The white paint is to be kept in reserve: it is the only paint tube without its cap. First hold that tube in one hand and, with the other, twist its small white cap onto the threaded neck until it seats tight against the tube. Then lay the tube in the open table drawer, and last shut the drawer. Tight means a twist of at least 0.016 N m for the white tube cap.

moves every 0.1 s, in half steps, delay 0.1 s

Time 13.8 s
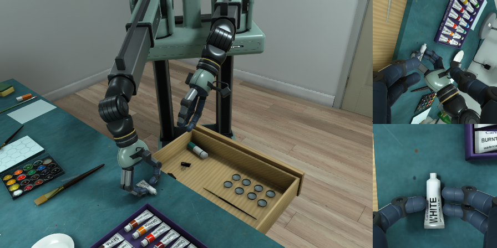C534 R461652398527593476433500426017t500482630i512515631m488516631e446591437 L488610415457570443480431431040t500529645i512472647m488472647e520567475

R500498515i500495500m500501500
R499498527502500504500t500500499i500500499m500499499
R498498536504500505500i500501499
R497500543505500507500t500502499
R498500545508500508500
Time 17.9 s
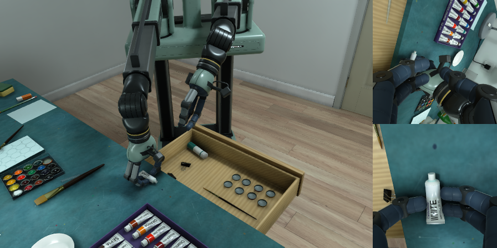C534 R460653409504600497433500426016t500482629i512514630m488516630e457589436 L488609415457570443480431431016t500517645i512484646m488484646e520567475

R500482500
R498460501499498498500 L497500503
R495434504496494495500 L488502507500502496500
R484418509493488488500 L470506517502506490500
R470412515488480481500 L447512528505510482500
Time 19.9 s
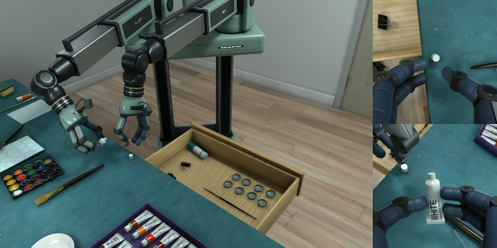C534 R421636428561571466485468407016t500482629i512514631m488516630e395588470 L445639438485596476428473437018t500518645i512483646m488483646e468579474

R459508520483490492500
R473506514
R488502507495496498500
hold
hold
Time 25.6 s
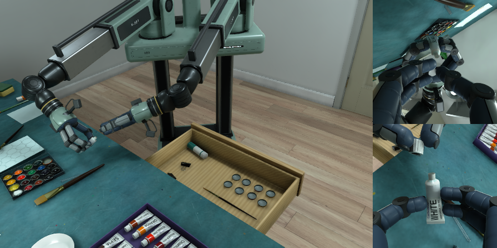C534 R415637430565566463488461409016t500482629i512514631m488516630e388592473 L428625437407530480502450414001t500510645i512494646m488490646e494601472

L498502496498498501500i500501500
L497504493497496503500
L492510486496492506500
L490512482494488507500
L492514482494488507500
L494510485495490504500
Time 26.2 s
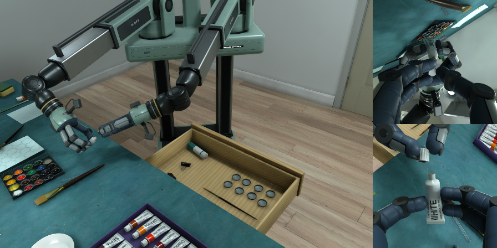C534 R415637430565566463488461409016t500482629i512514631m488516630e388592473 L427627434407527475508448415001t500510645i512494646m488490646e493604472

hold
L498502496
hold
hold
hold
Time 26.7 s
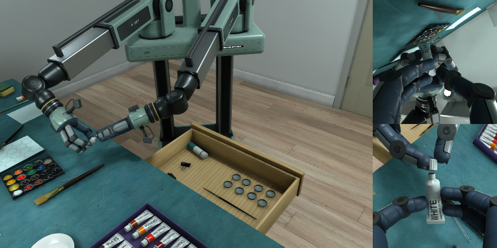C534 R415637430565566463488461409016t500482629i512514631m488516630e388592473 L426629433408525471511446416001t500510645i512494646m488490646e492606472

L500498500498494505500
L498500501495490509500
L497500503
L497498503497494503500
L497496503
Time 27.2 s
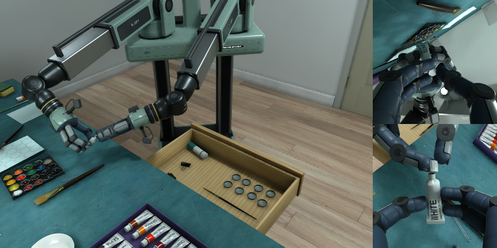C534 R415637430565566463488461409016t500482629i512514631m488516630e388592473 L425629433408521467517445418001t500510645i512494646m488490646e491608475

L496496502
L496496502499500498500
L496498502500498496500
L496498502499494487500
L496496502499490477500
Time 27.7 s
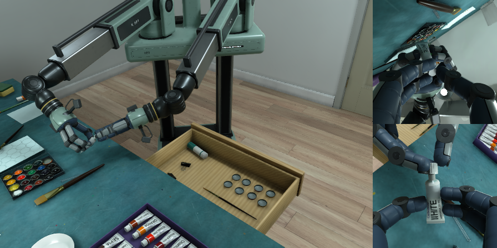C534 R415637430565566463488461409016t500482629i512514631m488516630e388592473 L424629433409524465517445418001t500510645i512494646m488490646e490607476

L496494502497486468500
L496494502496484465500
L495494504495484463500
L494494502495486467500
L496496502496490476500
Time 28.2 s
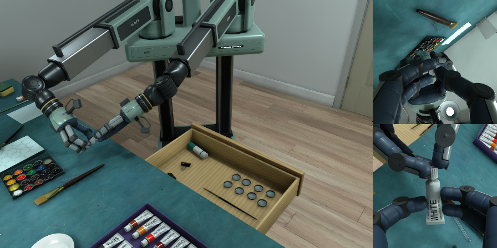C534 R415637430565566463488461409016t500482629i512514631m488516630e388592473 L424628433421543456511439421000t500509645i512494646m488491646e484596482

Lm500502500
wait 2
Lm500503499
hold
Lt500499500m500502500
Lt500499500i500499500m500500501
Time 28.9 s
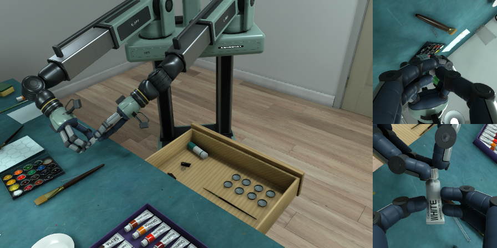C534 R415637430565566463488461409016t500482629i512514631m488516630e388592473 L424628433425547453509438422000t500509645i512494646m488491646e482594483

Lt500502500i500498500m500498500
Lt500504500i500495500m500495500
Lt500504500
hold
hold
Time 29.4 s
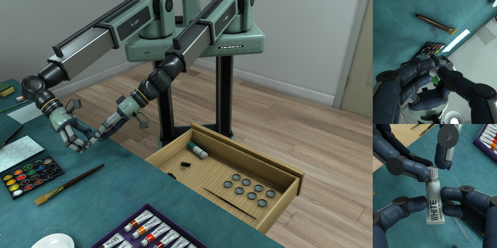C534 R415637430565566463488461409016t500482629i512514631m488516630e388592473 L423629433425547454509438422007t500513645i512490646m488487646e482595483

Lt500501500i500497500
L500496500504502498500t500501500i500497500
L499496498508508494500
L501496497514512492500t500501500
L500496496517516488500
L500494496519518488500
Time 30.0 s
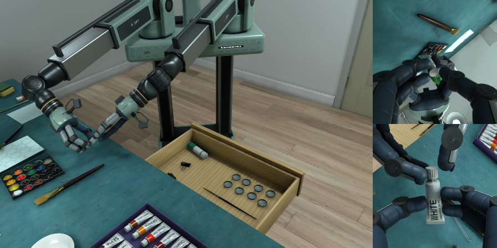C534 R415637430565566463488461409016t500482629i512514631m488516630e388592473 L423629433425551459504441419011t500515645i512486646m488486646e481592479

L500496496519518488500
L500496496519518488500
L500496496519516488500
L499496498515514489500
L500496500510508493500
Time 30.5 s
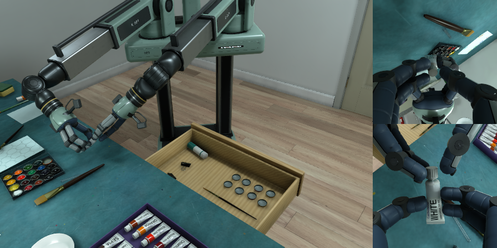C534 R415637430565566463488461409016t500482629i512514631m488516630e388592473 L423628433426562476489453412012t500515645i512486646m488486646e480586469

hold
L503498501502502499500
hold
L502498499
Lt500496500i500504500m500504500
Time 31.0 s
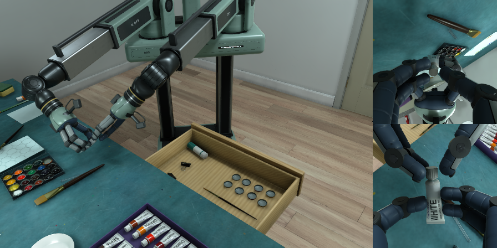C534 R415637430565566463488461409016t500482629i512514631m488516630e388592473 L423628433426565480485456411012t500515645i512486646m488486646e479586467

hold
Lt500496500i500504500m500504500
Lt500496500i500504500m500504500
Lt500501500i500504500m500505500
Lt500501500i500505500m500499500
Li500505500m500499500
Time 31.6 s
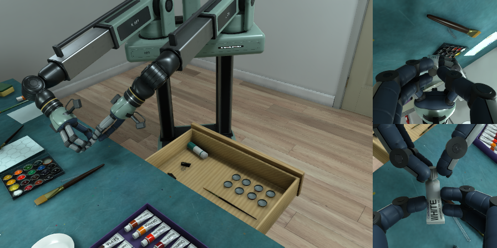C534 R415637430565566463488461409016t500482629i512514631m488516630e388592473 L423628433426565480485456411004t500513646i512491647m488491647e479585467

Lt500494498i500501499m500502499
L500498500497502499500i500501498m500504498
L500498500483514496500m500504499
L499498503464532492500t500497499i500502499
L499498503439554485500
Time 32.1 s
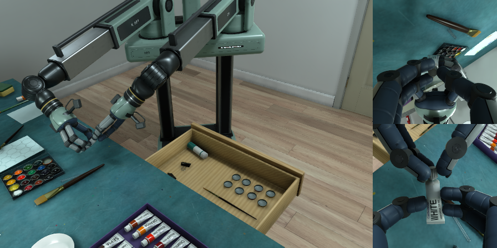C534 R415637430565566463488461409016t500482629i512514631m488516630e388592473 L423628433426565480481452414003t500511645i512492646m488490647e479586467

L499496503421570478500i500503499
L499496503408580474500
L500496504404584474500t500497499
L500498504402586475500t500496499
L500498504402588475500
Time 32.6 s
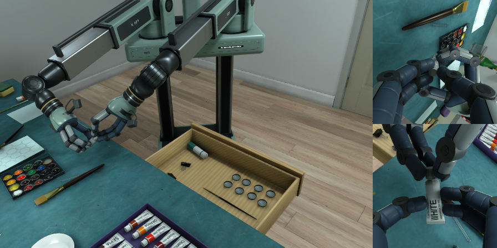C534 R415637430565566463488461409016t500482629i512514631m488516630e388592473 L422628433426565480440424473003t500511645i512492646m488491647e479585467

L500500504399588474500
L502500504399588474500m500504499
Rt500504498m500496499 L502500504399586474500
L502500504401586473500
L502502504401586473500
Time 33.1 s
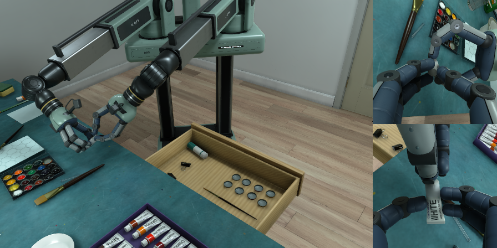C534 R415637430565566463489461409016t500482629i512514631m488516630e388592474 L422628434426565480439450562002t500511646i512492646m488491647e479586468

L503502503401586473500
L503502503402588475500
L504500500402588475500
L504500500401588473500
L504500498401586473500
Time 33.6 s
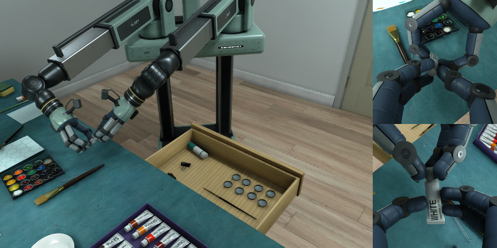C534 R415637430565566463489461409016t500482630i512514631m488516630e388592474 L423629434426564480490518598002t500511646i512492646m488491647e479586468

L504500498401586473500
L504500498401586473500
L504500498401588473500
L503500497399588474500
L503500497402588475500
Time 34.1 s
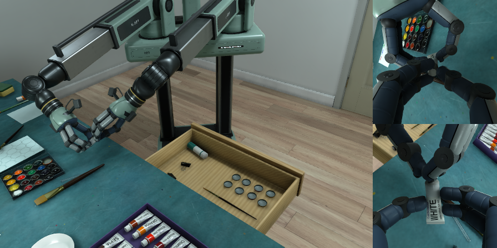C534 R415637430565566463489461409016t500482630i512514631m488515630e388592474 L423629434426565480549571551002t500511646i512492646m488491647e480586468

L501498497402586475500
L501498497401586473500
L501496497405582476500
L501496497431560482500
hold
